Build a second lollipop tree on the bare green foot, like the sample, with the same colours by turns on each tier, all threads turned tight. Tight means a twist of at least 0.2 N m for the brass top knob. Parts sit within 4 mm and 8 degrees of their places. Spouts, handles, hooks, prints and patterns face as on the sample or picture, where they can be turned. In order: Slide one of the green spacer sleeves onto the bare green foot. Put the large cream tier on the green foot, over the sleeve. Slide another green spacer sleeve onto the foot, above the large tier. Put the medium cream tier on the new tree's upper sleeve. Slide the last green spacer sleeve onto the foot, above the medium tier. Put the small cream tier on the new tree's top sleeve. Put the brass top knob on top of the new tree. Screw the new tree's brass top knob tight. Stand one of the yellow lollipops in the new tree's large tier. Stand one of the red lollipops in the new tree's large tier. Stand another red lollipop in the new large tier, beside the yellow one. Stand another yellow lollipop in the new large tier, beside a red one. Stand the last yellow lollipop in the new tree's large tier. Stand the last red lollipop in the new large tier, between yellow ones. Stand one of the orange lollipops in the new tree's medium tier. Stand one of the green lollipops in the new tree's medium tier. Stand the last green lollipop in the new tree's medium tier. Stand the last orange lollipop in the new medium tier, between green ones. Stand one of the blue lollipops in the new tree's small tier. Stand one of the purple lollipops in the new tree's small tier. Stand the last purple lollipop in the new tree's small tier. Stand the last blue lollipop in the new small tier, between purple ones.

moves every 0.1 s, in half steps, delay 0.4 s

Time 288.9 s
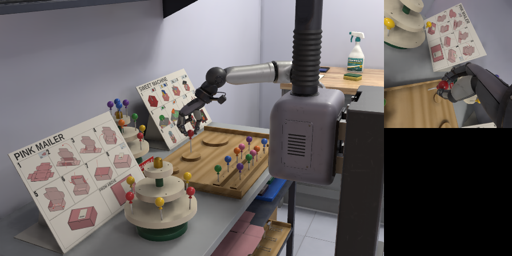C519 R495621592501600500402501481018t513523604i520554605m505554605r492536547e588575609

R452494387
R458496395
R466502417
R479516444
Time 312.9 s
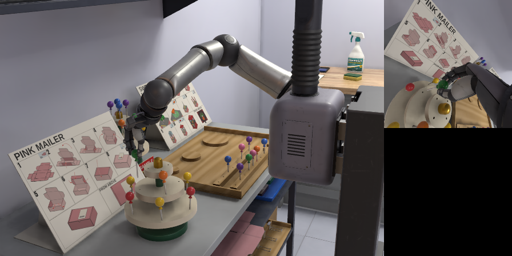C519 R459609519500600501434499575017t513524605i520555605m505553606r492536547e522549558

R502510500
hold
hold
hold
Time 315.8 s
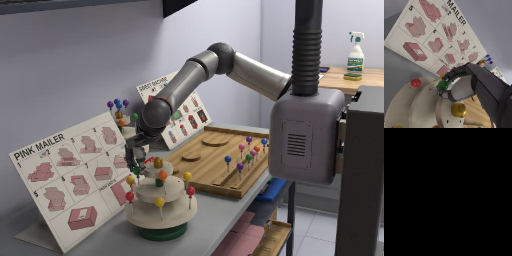C519 R459621519503600502434500575020t512522605i520555605m505554605r492536547e519554557

R502404504500460500500i500504500r500498506e535466539
R510410520498446500500r500499504e547466563
R519432540498440500500r500500503e556478585
R531470565498436500500r500500502e564500609
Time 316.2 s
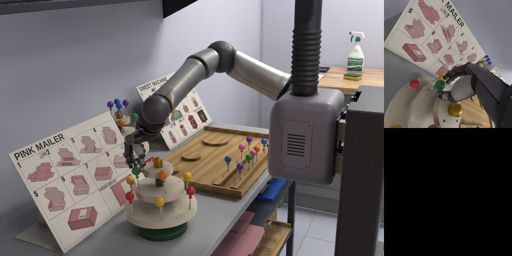C519 R459617519503600502433501575029t512518605i520561605m505559605r492536548e520552557

R540502585498436500500e572522623
R546524599500436500500e584540628
R548532605500438500500e594554622
R554536605500438500500e604562610
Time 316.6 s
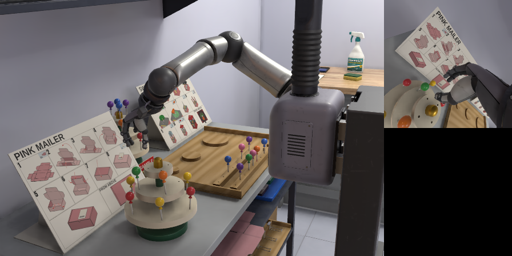C519 R460602522503600502415502552038t512514605i520564605m505564605r492534554e527547568

R560536603498440498500e614566596
R568538599500442498500e617568578
R572536593500442500500e615568560
R571534581500440500500e607564544
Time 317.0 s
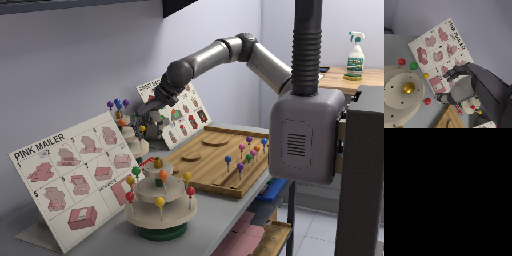C519 R468604539502600503401501514038t512514605i520565605m505564605r492534555e542552590

R571530571500438500500
R575530563500438500500
R581532561500436500500
R591534558500436498500
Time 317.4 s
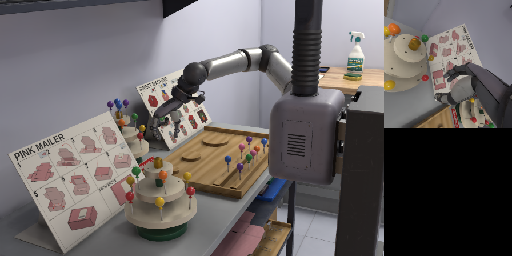C519 R478610555502600502402502482038t512514605i520565605m505564605r492534555e563565606

R597536560500436498500
R599536560500436500500
R601536560500436500500
R601536560500436498500
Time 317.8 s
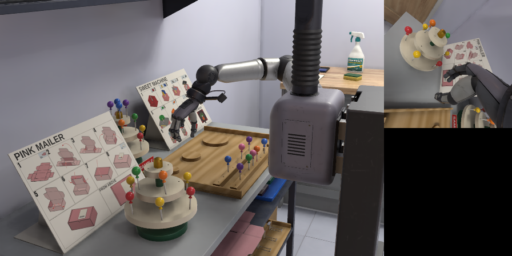C519 R493617570500600502418501442038t512514605i520565605m505564605r492534555e580575610

R601538560500436498500
R601536560500436498500
R601536560500434498500
R599536558500434498500
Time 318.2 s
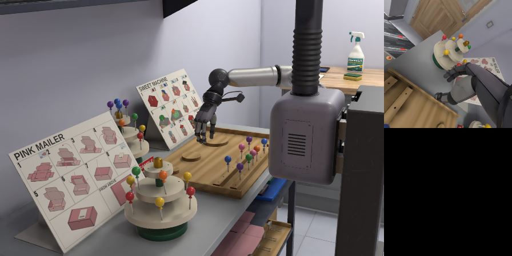C519 R511623581499600501447501415038t512514605i520565605m505564605r492534555e594581609

R593536556502438498500
R575538547502450498500
R553540533502466498500
R528544517502480498500
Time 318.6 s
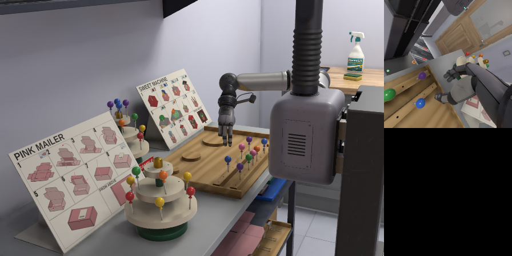C519 R530630592499600500484500401038t512514605i520565605m505564605r492534555e603585606

R512544508
R504530502
hold
hold
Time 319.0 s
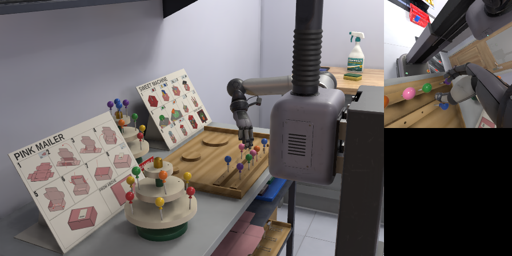C519 R544637601499600499515500401038t512514605i520565605m505564605r492534555e608587605

hold
R498522498t500505500i500496500m500496500
R498540500t500506500m500495500
R498538500t500506500i500496500m500495500
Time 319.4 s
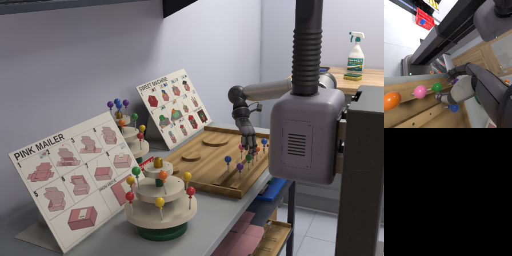C519 R546643602500600500519500402038t512514605i520565605m505564605r492534555e607587605

Rt500505500i500496500m500495500
Rt500505500i500496500m500495500
Rt500505500i500496500m500495500
Rt500505500i500496500m500495500
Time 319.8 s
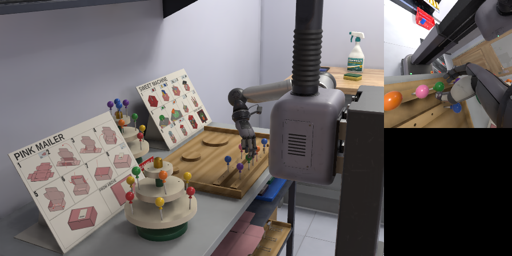C519 R546647602500600500520500402032t512517605i520562605m505561605r492534555e607587605

Rt500500499i500496500m501500500
Rt501505499i500499500m500498499
R500494498t501513496i499497499m500495498r500500499
R500474498t502520494i499494498m499491497r500500497
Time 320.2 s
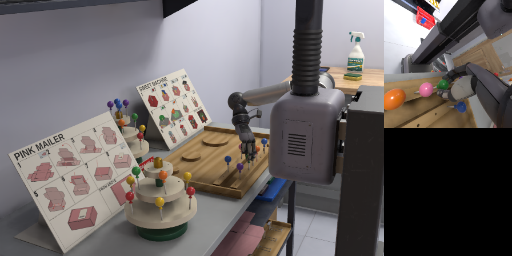C519 R546649602500600500519500402022t512522605i520558605m505556605r492534555e606587605

R498450498t501515495i499494498m500493497
R498428498t501514496i499493498
R498414496m500492497r500500498
R498400486500498500500r500500498
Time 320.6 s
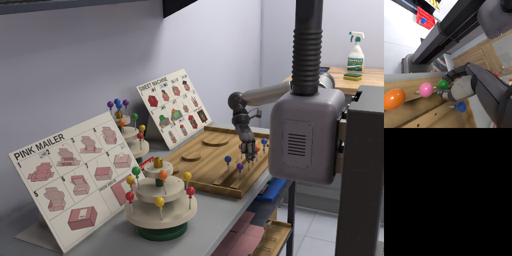C519 R546649602500600500519500402019t513524605i520556605m505555605r492534555e606587605

R493396470500496500500t501515495i499492498r500500498
R487416434500494498500t501517495i499491498m499491497r500500498
R480444400500494498500t502519493i498490497m499490496r500500498
R474464376500494498500m500490496r500501498
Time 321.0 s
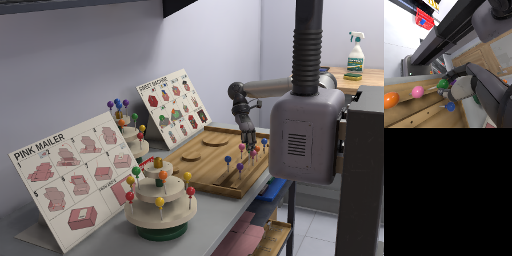C519 R545638602499600500519500402018t513525604i520556605m505555605r492534552e608587605

R468472371498494500500
R458474375498494500500
R444474381498494500500e420466523
R428474389498494500500t501519494r500501499e394462522
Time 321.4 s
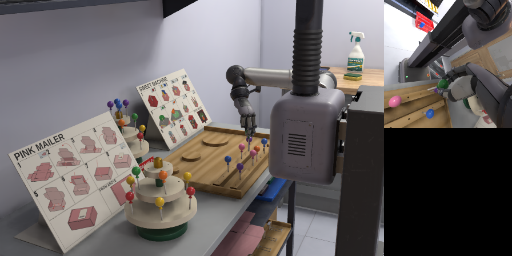C519 R544622593500600501522501403018t513525604i520556605m504554605r492534549e607586605

R414474396498494500500
R402474406498494500500
R394474414498494502500
R391474420498494502500
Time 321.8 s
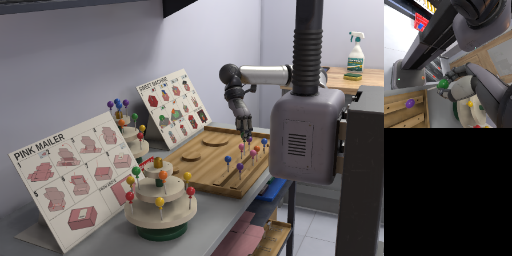C519 R537617570500600501526501403018t513525604i520556605m505554605r492535548e598581608

R391474420e367466466
R391474420500496502500e369474454
R391474422500494502500
R395476426
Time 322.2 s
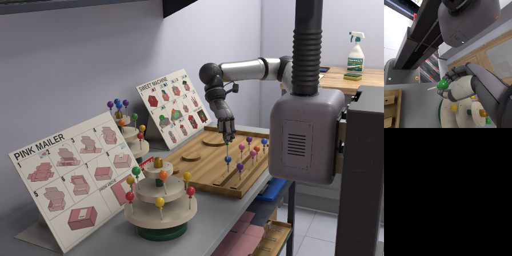C519 R520613553501600501530500405018t512525604i520556605m505554605r492536547e574573609

R405480432498496502500
R431498449
R459514469500498502500
R482516486
